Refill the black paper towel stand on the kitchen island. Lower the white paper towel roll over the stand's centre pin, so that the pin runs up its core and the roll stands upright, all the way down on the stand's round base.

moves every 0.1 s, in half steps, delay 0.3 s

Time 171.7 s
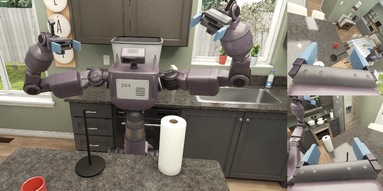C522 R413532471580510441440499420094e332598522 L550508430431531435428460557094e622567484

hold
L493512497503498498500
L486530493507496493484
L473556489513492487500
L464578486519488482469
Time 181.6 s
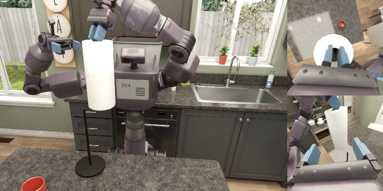C522 R413532471580510441440499420094e332598522 L446518436471585456417501555018e530524460

L471504500501502502500
L492502498
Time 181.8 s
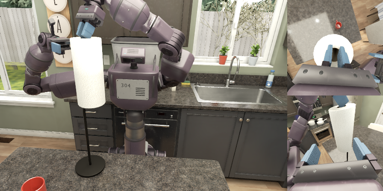C522 R413532471580510441440499420094e332598522 L436517435469585457419501559018e521524462

hold
hold
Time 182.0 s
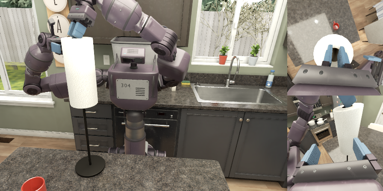C522 R413532471580510441440499420094e332598522 L430517435469585457420501559018e518524463

hold
L503514508
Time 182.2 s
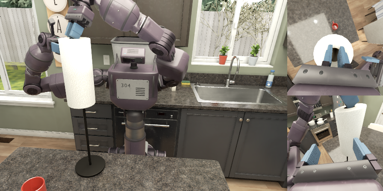C522 R413532471580510441440499420094e332598522 L430517435468585458420500560018e518524463

L506532513
L507546510
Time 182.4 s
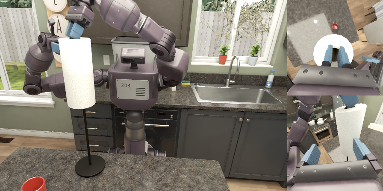C522 R413532471580510441440499420094e332598522 L430517435468585458420500560018e518524463

L504554502
L500564500
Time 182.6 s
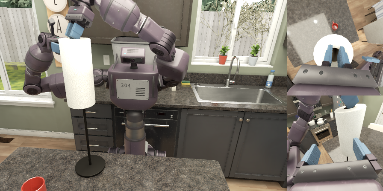C522 R413532471580510441440499420094e332598522 L430518436468585458420500560018e519524463

L500576500
L500590500
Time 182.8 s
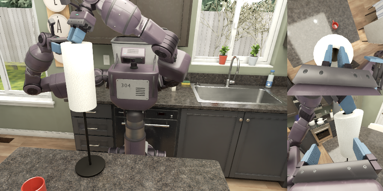C522 R414532471580510441441499420094e332598522 L431525437468585458420500560018e522527459

L500602500
L500608500
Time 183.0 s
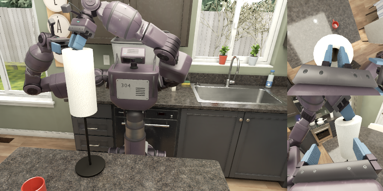C522 R413532471580510441441499420094e332598522 L431532437468585457420500560018e524531456

L498610501
L498610501
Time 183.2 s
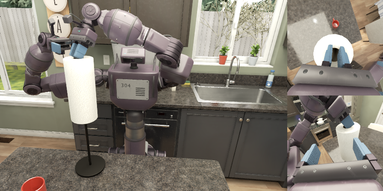C522 R413532471580510441441499420094e332598522 L431542437468585457420500560018e527536452

L500610500
L500606500
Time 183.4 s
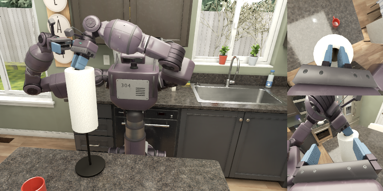C522 R413532471580510441440499420094e332598522 L431553437468585457420500560018e529541449

L500598500
L501582502
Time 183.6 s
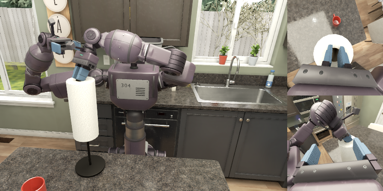C522 R413532471580510441440499420094e332598522 L430565437468585457420500560018e530546446

L501568502
L500556500
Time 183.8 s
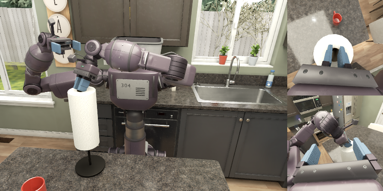C522 R413532471580510441440499420094e332598522 L430576437468585457420500560018e530551444

L500550500
L500548500
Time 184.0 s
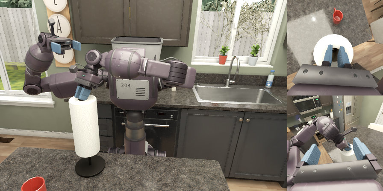C522 R413532471580510441440499420094e332598522 L431584437468585457420500560018e531555443

L501548502
L501544502
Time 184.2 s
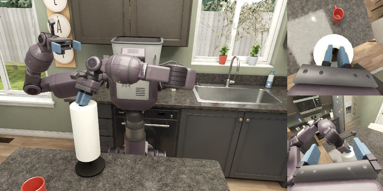C522 R413532471580510441440499420094e332598522 L430590437468585457420500560018e531558442

L500540500
L500532500
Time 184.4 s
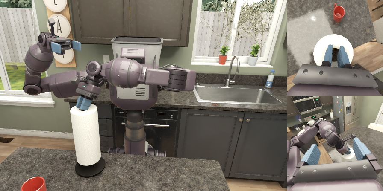C522 R413532471580510441440499420094e332598522 L430595437468585457420500560018e531561441

L501526502
hold
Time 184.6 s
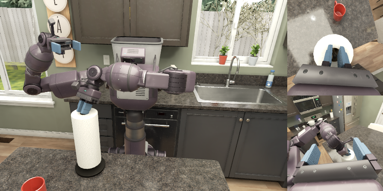C522 R413532471580510441440499420094e332598522 L431600437468585457420500560018e530563440

L500504500
hold
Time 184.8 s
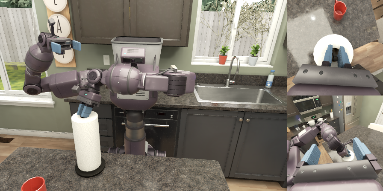C522 R413532471580510441440499420094e332598522 L430603437468585458420500560018e530565440

hold
L500500500500500500497
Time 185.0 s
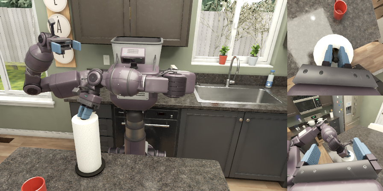C522 R413532471580510441440499420094e332598522 L431604437468585458420500560018e530565440

hold
hold
L500500500500500500509
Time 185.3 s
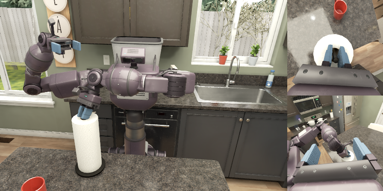C522 R413532471580510441440499420094e332598522 L430604437468585458420500560018e530565440

hold
L500500500500500500497
hold
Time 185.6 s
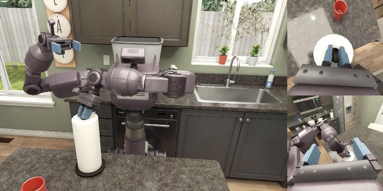C522 R413532471580510441440499420094e332598522 L430604437468585458420500560015e530565440

hold
L500500500500500500509
hold
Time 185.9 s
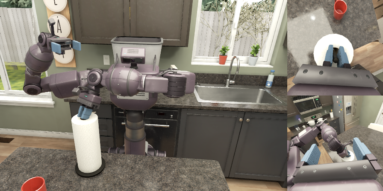C522 R413532471580510441440499420094e332598522 L430604437468585458420500560016e530565440

hold
L500484500
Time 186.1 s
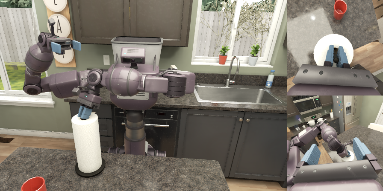C522 R413532471580510441440499420094e332598522 L431604437468585458420500560012e530565440

L500464500
L500442500500500500497
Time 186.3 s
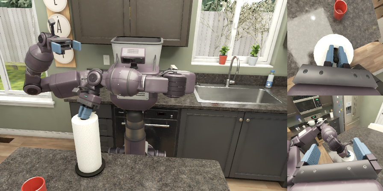C522 R413532471580510441440499420094e332598522 L431604437468585458420500560012e530565440

L502430503
L505414507
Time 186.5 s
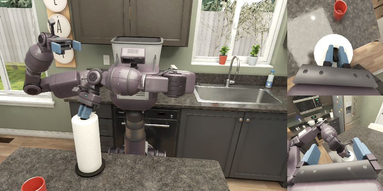C522 R413532471580510441440499420094e332598522 L430602437468585458420500560014e530564440

L509404513500500500540
L521406527500500500540
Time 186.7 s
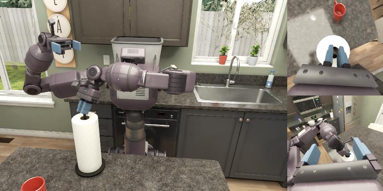C522 R413532471580510441440499420094e332598522 L431594437468585458420500560014e531559441

L529420536500500500540
L530444537500500500540
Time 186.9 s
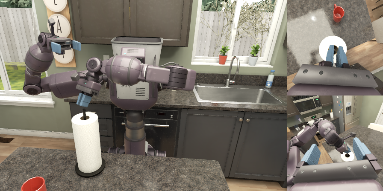C522 R413532471580510441440499420094e332598522 L431584438468585458420500560011e531554443

L523466530500500500540
L512486518500500500540
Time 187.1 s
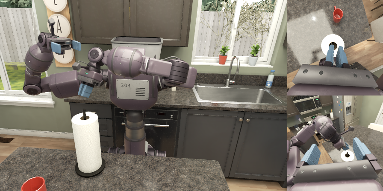C522 R413532471580510441441499420094e332598522 L434575442468585458420500560025e533549444

L505496507500500500540
L500500500500500500540
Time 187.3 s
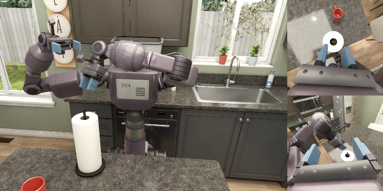C522 R413532471580510441441499420094e332598522 L437571445468585458420500560052e535547445

L499500498500500500530
hold
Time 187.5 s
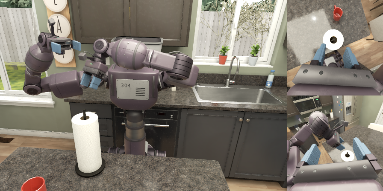C522 R413532471580510441441499420094e332598522 L438571446468585458420500560064e535546445

L500500500
hold
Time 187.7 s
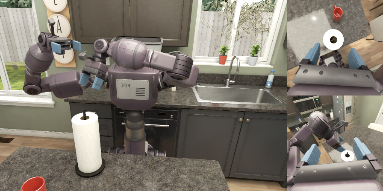C522 R413532471580510441441499420094e332598522 L438571446468585458420500560092e535546445

hold
hold
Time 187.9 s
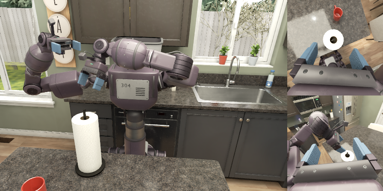C522 R413532471580510441440499420094e332598522 L438571446468585458420500560094e535546445

hold
hold
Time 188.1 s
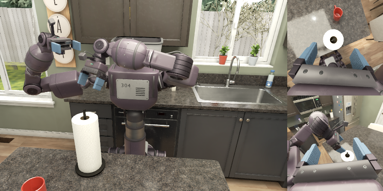C522 R413532471580510441440499420094e332598522 L438571446468585458420500560094e535546445

hold
hold
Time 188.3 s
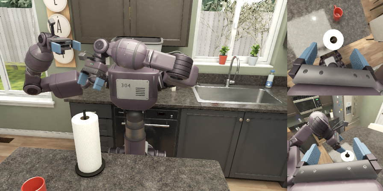C522 R413532471580510441440499420094e332598522 L438571446468585458420500560094e535546445

hold
hold
